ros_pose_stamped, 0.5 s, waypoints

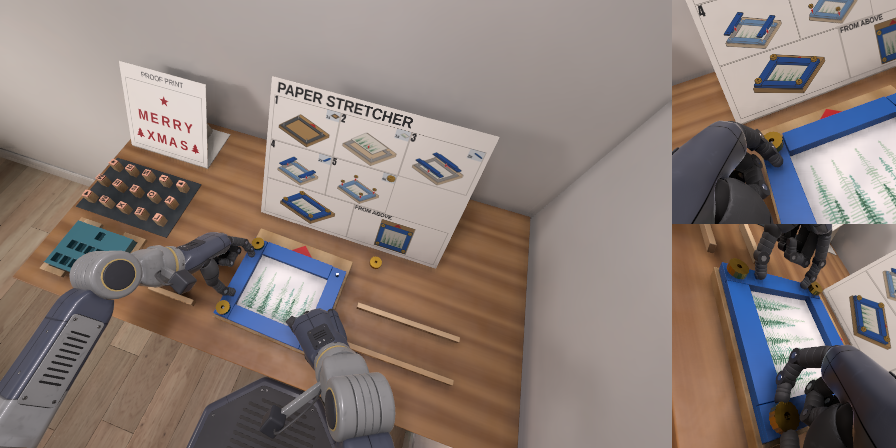R 333 -55 833, 0 1 -100, 70 71 0, 6, tips 8 32 107, 26 62 108, 6 44 69, -10 42 62, -21 41 56. L 412 127 846, -1 -42 -91, -100 3 0, 47, tips 17 -5 123, 15 -90 124, 7 -43 74, -10 -40 66, -21 -39 59. Base. Camera 261 -104 1470, 45 12 -88, 33 -94 4
right_pose: {position: {x: 0.3334, y: -0.0553, z: 0.8330}, orientation: {x: -0.381, y: -0.925, z: -0.002, w: 0.001}}
right_gripper: {position: 0.0060}
right_thumb: {thumb_x: 0.0079, thumb_y: 0.0321, thumb_z: 0.1075}
right_index: {index_x: 0.0265, index_y: 0.0617, index_z: 0.1081}
right_middle: {middle_x: 0.0062, middle_y: 0.0444, middle_z: 0.0693}
right_ring: {ring_x: -0.0101, ring_y: 0.0419, ring_z: 0.0624}
right_little: {little_x: -0.0213, little_y: 0.0411, little_z: 0.0560}
left_pose: {position: {x: 0.4117, y: 0.1275, z: 0.8461}, orientation: {x: 0.679, y: -0.701, z: 0.151, w: 0.157}}
left_gripper: {position: 0.0467}
left_thumb: {thumb_x: 0.0168, thumb_y: -0.0050, thumb_z: 0.1232}
left_index: {index_x: 0.0148, index_y: -0.0900, index_z: 0.1237}
left_middle: {middle_x: 0.0066, middle_y: -0.0434, middle_z: 0.0737}
left_ring: {ring_x: -0.0103, ring_y: -0.0403, ring_z: 0.0657}
left_little: {little_x: -0.0214, little_y: -0.0393, little_z: 0.0595}
base: {forward: 0.0000, left: 0.0000, turn_left: 0.000}

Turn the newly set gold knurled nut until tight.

right_pose: {position: {x: 0.3338, y: -0.0545, z: 0.8328}, orientation: {x: -0.381, y: -0.925, z: -0.002, w: 0.001}}
right_gripper: {position: 0.0000}
right_thumb: {thumb_x: 0.0178, thumb_y: 0.0318, thumb_z: 0.1058}
right_index: {index_x: 0.0179, index_y: 0.0611, index_z: 0.1064}
right_middle: {middle_x: 0.0063, middle_y: 0.0444, middle_z: 0.0685}
right_ring: {ring_x: -0.0101, ring_y: 0.0418, ring_z: 0.0619}
right_little: {little_x: -0.0213, little_y: 0.0411, little_z: 0.0556}
left_pose: {position: {x: 0.4086, y: 0.1269, z: 0.8379}, orientation: {x: 0.678, y: -0.702, z: 0.150, w: 0.156}}
left_gripper: {position: 0.0482}
left_thumb: {thumb_x: 0.0119, thumb_y: -0.0024, thumb_z: 0.1230}
left_index: {index_x: 0.0148, index_y: -0.0886, index_z: 0.1238}
left_middle: {middle_x: 0.0066, middle_y: -0.0434, middle_z: 0.0738}
left_ring: {ring_x: -0.0104, ring_y: -0.0404, ring_z: 0.0656}
left_little: {little_x: -0.0212, little_y: -0.0385, little_z: 0.0595}
